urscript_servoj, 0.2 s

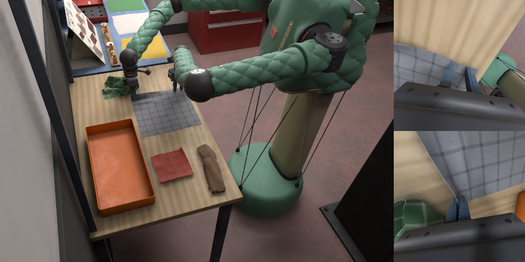R joints 70 43 -84 96 -96 71 -129, 804 -161 869, 0 26 -97, 0 97 26, 4. L joints 89 8 -112 109 76 -71 -155, 568 -184 865, 8 0 -100, -98 -17 -8, 27. Torso joints 733. Base. Camera 967 1176 2011, -25 -65 -72, -95 31 5
servoj([1.2225, 0.7554, -1.4686, 1.6778, -1.6836, 1.2464, -2.2562]) # right
rq_move(245) # right
servoj([1.5477, 0.1373, -1.9493, 1.9038, 1.3240, -1.2337, -2.7123]) # left
rq_move(192) # left
set_torso([0.733])
set_base([0.000, 0.000, 0.0000])

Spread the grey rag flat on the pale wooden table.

servoj([1.2226, 0.7544, -1.4702, 1.6780, -1.6868, 1.2473, -2.2542]) # right
rq_move(213) # right
servoj([1.5468, 0.1372, -1.9508, 1.9040, 1.3205, -1.2328, -2.7096]) # left
set_base([0.000, 0.000, 0.0002])
